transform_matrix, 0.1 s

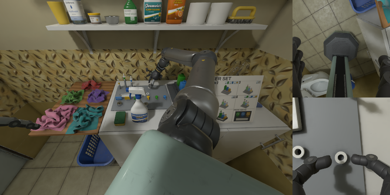R 428 -716 902, 42 21 -88, 51 -86 4, 29, tips 0 -24 129, 23 103 129, 0 23 131, -23 102 129. L 484 29 1132, 0 0 -100, 0 -100 0, 126, tips 0 76 145, 23 -74 147, 0 -74 147, -23 -74 147. Base. Head -61 42. Camera 94 -75 1406, 36 -64 -68, -87 -49 0
right matrix: 0.746 0.514 0.423 0.428 0.471 -0.857 0.211 -0.716 0.470 0.042 -0.882 0.902; gripper: 0.029; thumb: 0.000 -0.024 0.129; index: 0.023 0.103 0.129; middle: 0.000 0.023 0.131; ring: -0.023 0.102 0.129
left matrix: 1.000 0.000 -0.002 0.484 0.000 -1.000 0.002 0.029 -0.002 -0.002 -1.000 1.132; gripper: 0.126; thumb: 0.000 0.076 0.145; index: 0.023 -0.074 0.147; middle: 0.000 -0.074 0.147; ring: -0.023 -0.074 0.147
base: 0.000 0.000 0.000
head: -1.056 0.741

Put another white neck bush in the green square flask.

right matrix: 0.747 0.514 0.423 0.429 0.471 -0.857 0.210 -0.718 0.470 0.042 -0.881 0.885; thumb: 0.000 -0.024 0.130; ring: -0.023 0.103 0.129
left matrix: 1.000 0.000 -0.001 0.485 0.000 -1.000 0.002 0.029 -0.001 -0.002 -1.000 1.132
